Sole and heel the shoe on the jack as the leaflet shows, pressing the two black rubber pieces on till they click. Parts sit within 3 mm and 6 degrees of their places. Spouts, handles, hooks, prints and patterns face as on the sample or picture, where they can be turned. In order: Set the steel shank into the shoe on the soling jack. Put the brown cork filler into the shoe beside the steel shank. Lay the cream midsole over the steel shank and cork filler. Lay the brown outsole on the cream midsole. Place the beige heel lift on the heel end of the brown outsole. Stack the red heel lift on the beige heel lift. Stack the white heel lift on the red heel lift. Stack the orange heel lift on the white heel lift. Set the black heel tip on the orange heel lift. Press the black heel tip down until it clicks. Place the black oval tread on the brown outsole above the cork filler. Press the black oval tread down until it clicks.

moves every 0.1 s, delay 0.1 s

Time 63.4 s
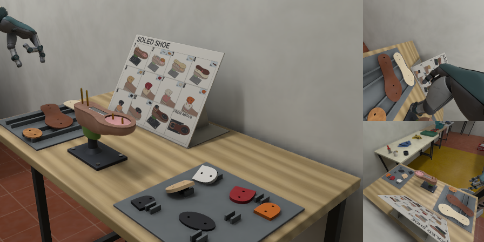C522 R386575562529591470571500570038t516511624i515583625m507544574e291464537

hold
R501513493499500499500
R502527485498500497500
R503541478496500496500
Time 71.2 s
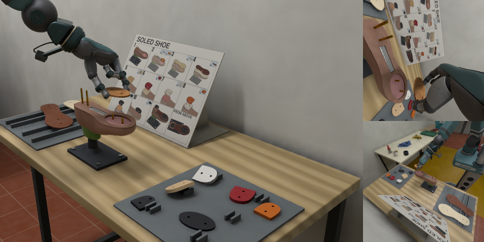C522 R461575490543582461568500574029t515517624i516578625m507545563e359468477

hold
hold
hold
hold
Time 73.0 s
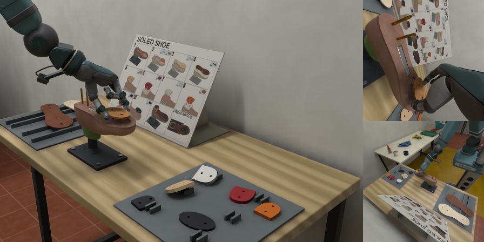C522 R459589493543582462567498574029t515517624i516578625m507545563e368474479

R500503500
R500503500
R500503500
R500504500
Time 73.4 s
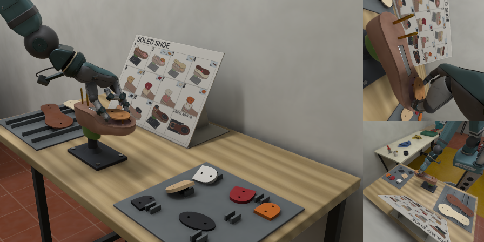C522 R459590492543582462567498574029t515517624i516578625m507545563e369474479

R500503500
R500503500
hold
Rt502508499i500492499
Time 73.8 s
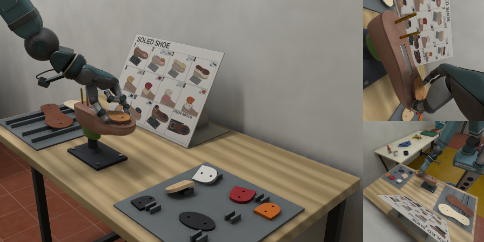C522 R459591492543582462567499574029t514517624i516578625m507545563e370475479

hold
hold
Rt501504500i500496500
Rt499500500i501500500
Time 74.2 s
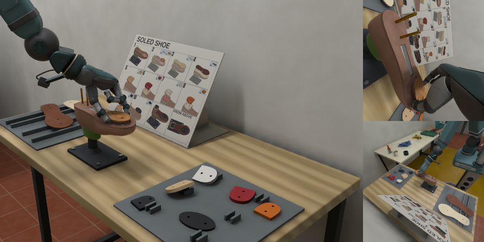C522 R459591492543582462567499574029t515517624i515578625m507545563e370475479

Rt500498500i501502500
Rt500495500i500504500
Rt501492500i500506500m500499503
Rt502492500m500499506
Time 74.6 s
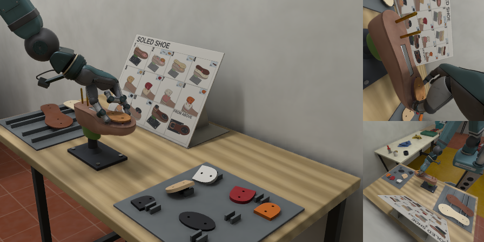C522 R459592492543582462567499574033t513515624i515582625m507545563e370475479

Rt502493500i500502500
Rt502497500m500500506
Rt500501500m500500506
hold
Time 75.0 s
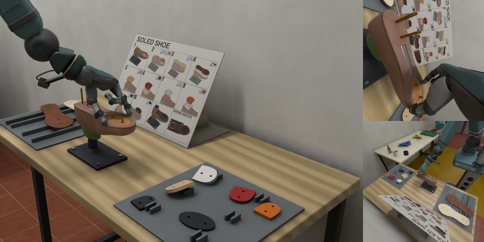C522 R459592492543582462567498574041t515508624i515585625m507544570e370475480

hold
R500499500
R500497500
R500492500i500499500
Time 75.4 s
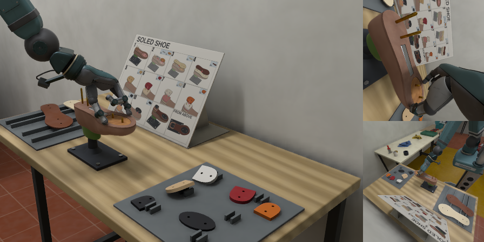C522 R459591492543582462567498574040t515509624i515585625m507544574e370475479

R500489500
R500488500
R500491500
hold
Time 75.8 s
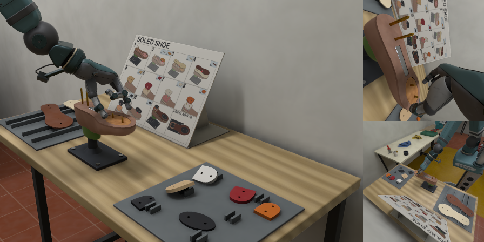C522 R459587493543582462567498574039t515509624i515584625m507544574e366473479

hold
R500500499
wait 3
Rt500498501i500504501m499500505
Rt500491501i502511501m499501521
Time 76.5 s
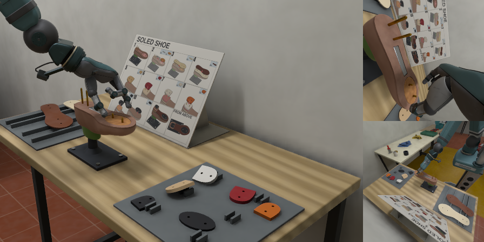C522 R459587492543582462567498574040t515509624i515585625m506544575e366473479

Rt500484500i504517500m498522542
Rt500482498i506516498m498555544
Rt500487498i504511498m499554529
Rm500541509
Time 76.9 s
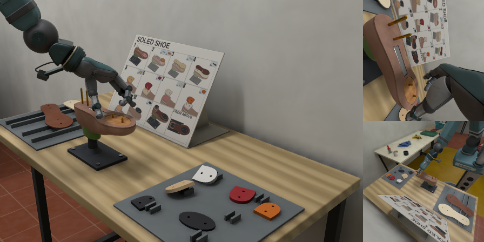C522 R459587492543582462567499574090t515490624i520602625m504588625e366473479

Rm500519500
hold
R500499502t500505502i500494501m500494500
R499494508502500501500t500509501i500488501m500488500
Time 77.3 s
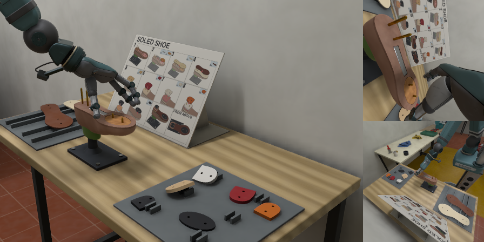C522 R459587493543582462567498574096t515489623i521603625m504604625e366473479

R499488517503500502500t500514501m500489500
R498481530506500503500i500494499m500489500
R497479542508500504500t500508500i500495499m500495500
R495487548509500506500i500497500m500495500
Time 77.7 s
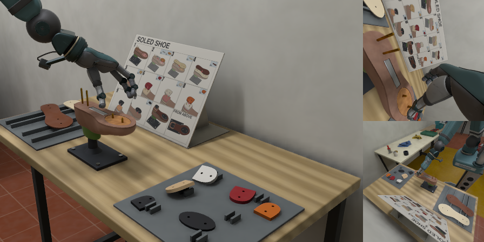C522 R458581504540586469568496574071t515504626i521591626m504590626e362470481

R493499551509500506500t500502498i500497500
R490511551509500506500t500498500i500497500m500497500
R488517552509500506500t500502500i501499500m500499500
R486520552509500507500t500504500m500499500
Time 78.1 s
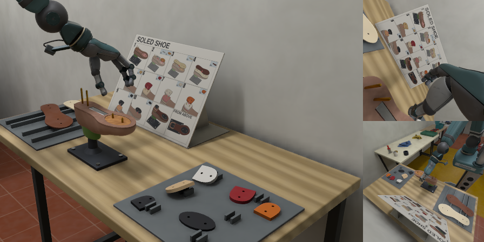C522 R455583524532593480568493573069t515504625i521587626m504587626e364473487

R484520552508500507500t500509500i500497500m500498500
R481520551508500507500t501500500i500499500m500500499
R479520551508500507500t500498500i500501500m500501500
R477521550507501508500
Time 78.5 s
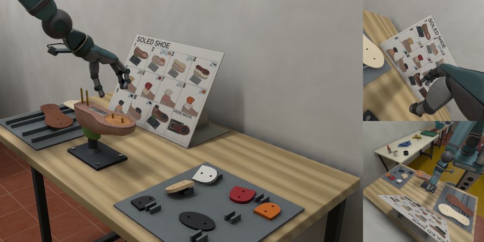C522 R448592545522597490569492572064t515508625i521586626m504587625e367477496

R476521550507501508500
R474520549507501508500
R472520548506501508500
R469520547506501508500
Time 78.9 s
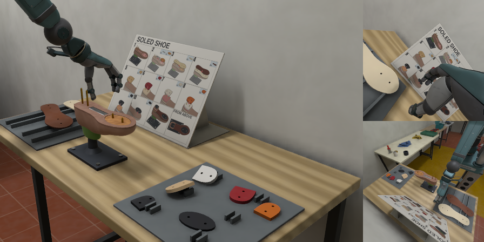C522 R437600564511599498571494570066t515506625i521588626m504588626e369483507

R467521546505501508500
R466521544505501508500
R465520542505501508500
R467520537504501507500
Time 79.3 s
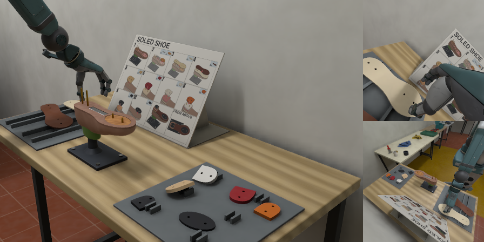C522 R424609582499600505573497569066t515506625i521588626m504588626e368489517

R471520531503501506500
R481517519502501504500
R490511510501500502500
R496505503
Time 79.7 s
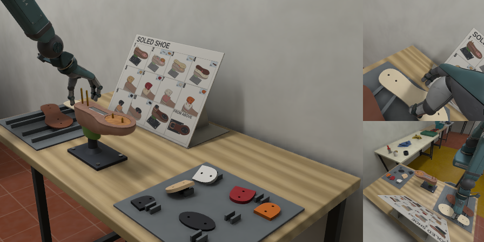C522 R415616591493599508573500568066t515506625i521588626m504588626e367494523

hold
hold
hold
R501504500
R501509500
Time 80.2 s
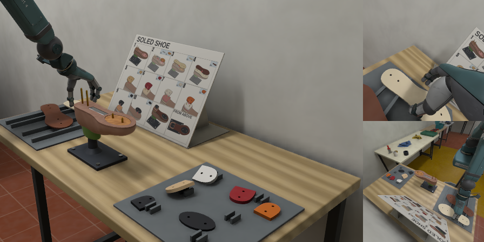C522 R415617591493599508573500568066t515506625i521588626m504588626e367495524

R501513500
R501514500
R500513499
R500509499
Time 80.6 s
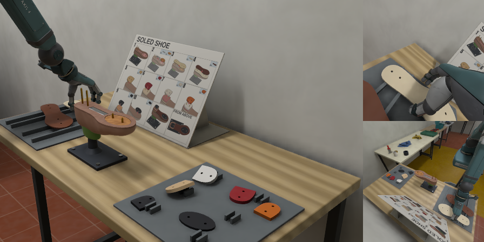C522 R415622591493599508573500568066t515506625i521588626m504588626e369498526

hold
R500501500
hold
Rt500504500i500496500m500495500
hold
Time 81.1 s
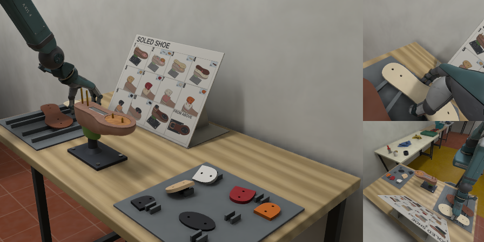C522 R415624591493599508573500568065t515507625i521587626m504587626e369499526

Rt500504500m500495500
Rt500504500i500496500m500495500
Rt500504500i500496500m500495500
Ri500496500m500495500
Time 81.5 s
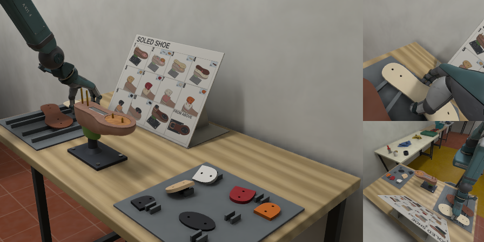C522 R415624591493599508573500568055t515511625i521582626m504581626e369499526

Rt500499500i500495500m500500499
Ri500495500
Ri500495500
Rt500502500i500498500m500499500
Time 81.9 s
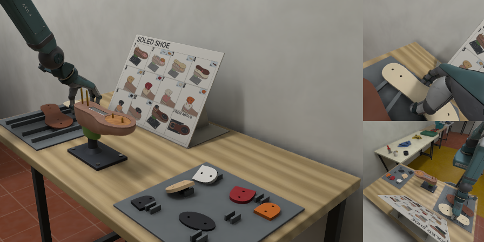C522 R415624591493599508573500568055t515509625i521577626m504581625e369499526

Rt500508499i500496499m500497500
Rt501514499i500494499m500496500
Rt501515499i500492499m500496500
Rt501515499i499491499m500494500
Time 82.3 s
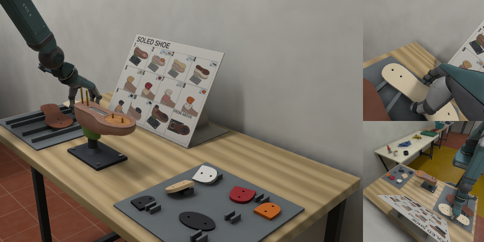C522 R415624591493599508573500568051t515512624i521577626m504580625e369499526

Ri499490498m500494499
hold
hold
R500497500
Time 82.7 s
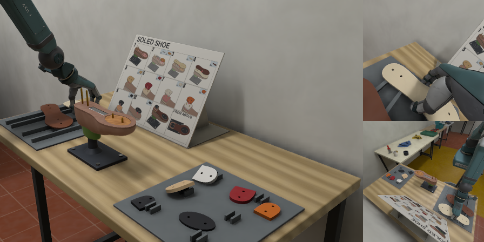C522 R415624591493599508573500568050t515512625i521576625m504579625e369499526

R500494500
R500490500
R500488499
R500489500
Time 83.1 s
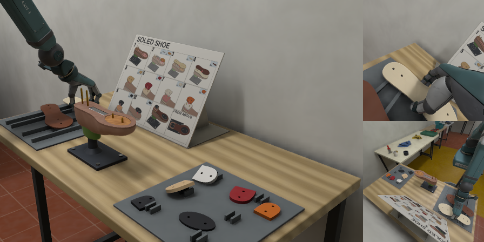C522 R415620591493599508573500568050t516512625i521576625m504579625e368497525

R499490499
R496489496
R492484491
R487473484
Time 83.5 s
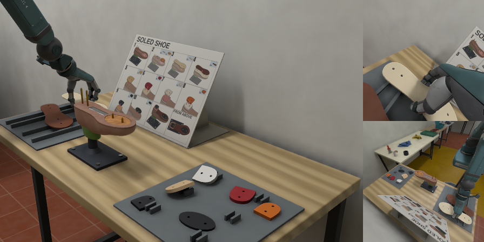C522 R414615590493599508573500568050t516512625i521576625m504579625e366492522

R481463477
R478456473
R476454471
R476453471
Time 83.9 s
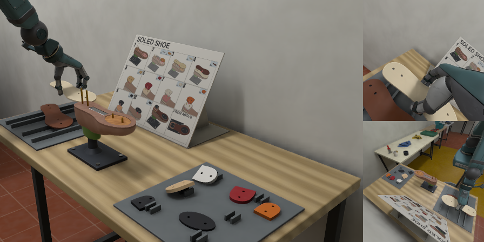C522 R406599579493599508573499568050t516512625i521576625m504579625e356478510

R476453471
R477454472
R479458474
R484468480t500514498
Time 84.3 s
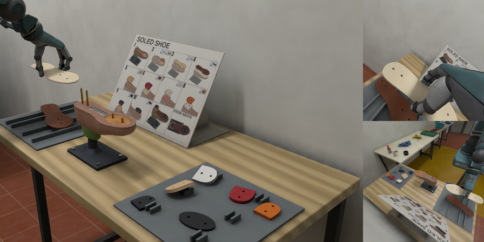C522 R396581568493599508573499568050t516512625i521576625m504579625e342466493

R489478487
R495489494
R498496498
hold
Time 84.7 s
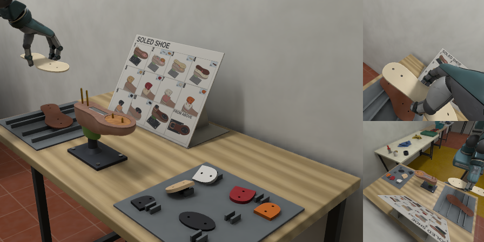C522 R394575564493599508573500568050t515512624i521576625m504579625e337464487

hold
B503500500
B511500500
B523500500
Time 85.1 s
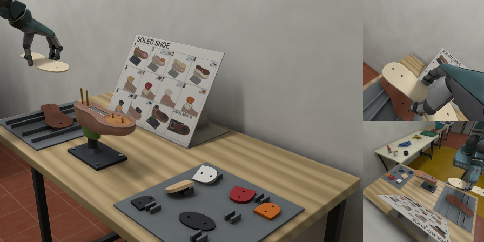C522 R394575564493599508573500568050t515512624i521576625m504579625e338464486

B536500499
B548500499
B557500499
B563500500
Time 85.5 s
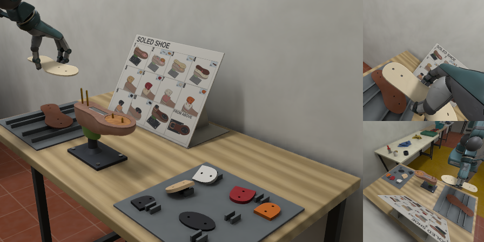C522 R407575550493599508573500568050t515512624i521576625m504579625e351464473

B567500499
B569500499
B568500499
B564500500
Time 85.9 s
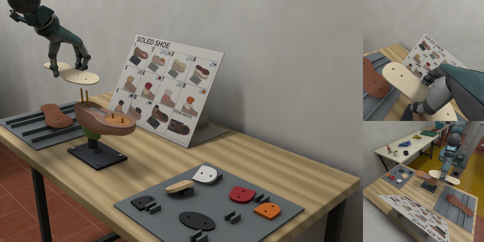C522 R426575529493599508573500568050t515512624i521576625m504579625e369464452

B558500500
B550500499
B541500499
B529500500
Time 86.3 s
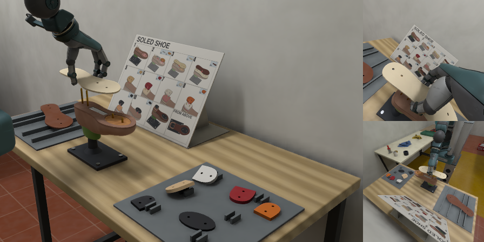C522 R440575513493599508574500568050t515512624i521576625m504579625e384464437

B516500500
hold
hold
hold
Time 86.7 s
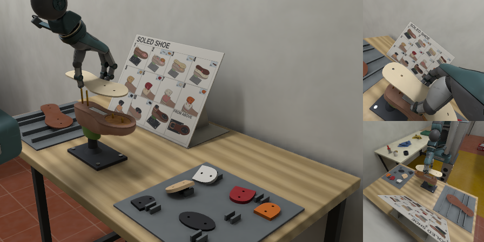C522 R443575511493599508574500568050t515512624i521576625m504579625e386464434

hold
hold
Ri501492499
hold
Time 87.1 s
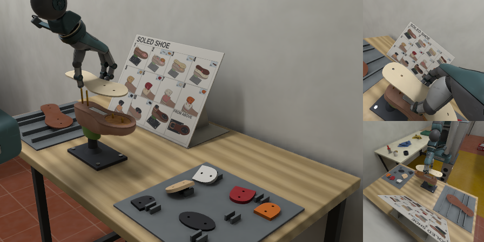C522 R443575511493599508574500568050t515512624i521576625m504579625e386464434

hold
R508507492498500499500
R514514485497500498500
R513516486497499498500
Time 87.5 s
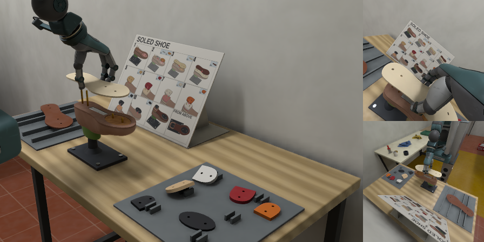C522 R446578508494600506574501568050t515512624i522576625m504579625e388464435

R507512492
R503507497499500499500
hold
hold
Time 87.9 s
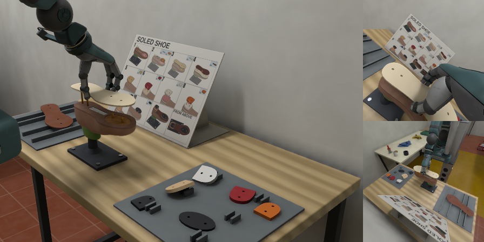C522 R447581506495600504573501568050t515512624i522576625m504579625e390465436

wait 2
R500501499
R500502499500501500500
R500503499
R500503500
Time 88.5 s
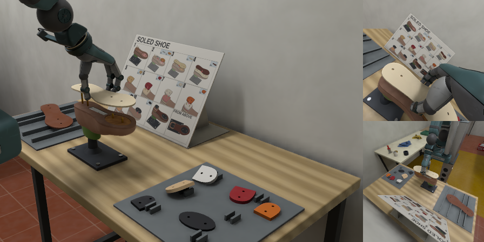C522 R448581506495600504574501568050t515512624i522576625m504579625e390465437

R500503500500500500500
R500503500
R500503500
R500503500
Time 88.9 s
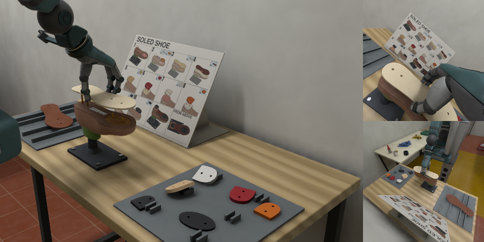C522 R448583506495600504574501568050t515512624i522576625m504579625e391465437

Rt502514498i499492499m500494498
hold
hold
R500502499
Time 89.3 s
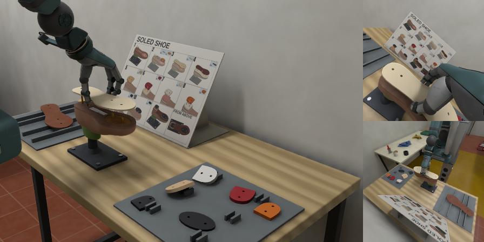C522 R448584506495600504574501568050t516512624i521576625m504578625e392466438

R500505499
R500507500
R500508500
R500508500
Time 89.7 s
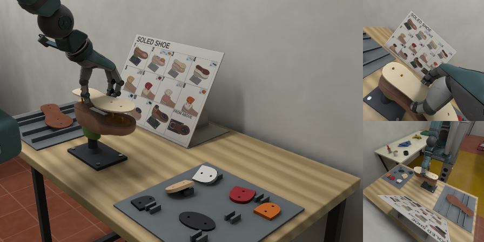C522 R448586506495600504574501568050t516512624i521576625m504578625e393466439

R500507499
R500507499
R500507499
hold
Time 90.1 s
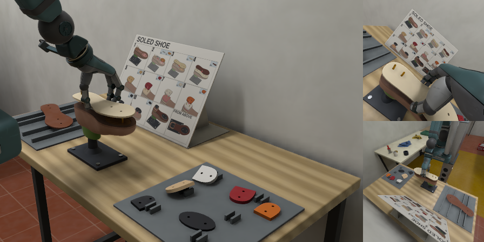C522 R447589505495600504574501568050t516512624i521576625m504578624e395467441

R501501500
hold
hold
R500501500500499499500t500514499m500495499
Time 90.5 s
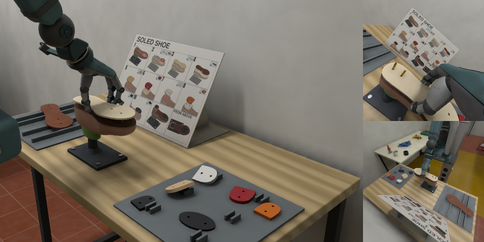C522 R448590506495600504574501568050t516512624i521576625m504578624e395467441

R500502500499498499500
R500503500
R500503500
hold
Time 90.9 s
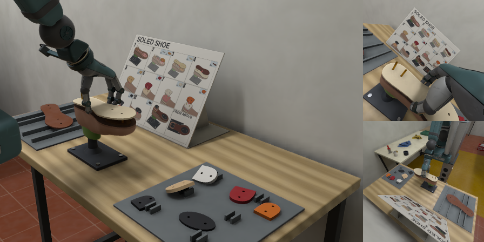C522 R448591506496600503572501569050t516512624i521576625m504578625e395468442

hold
hold
R501500500500500499500
hold
hold
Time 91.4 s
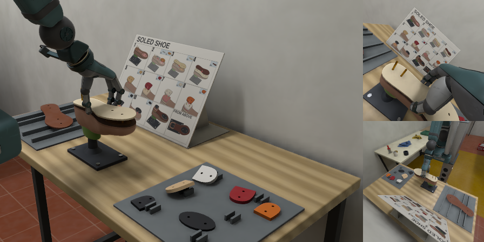C522 R448591506497600503572500569050t516512624i521576625m504578625e396468442

R500500500500500500500
R499500500
hold
R499499499
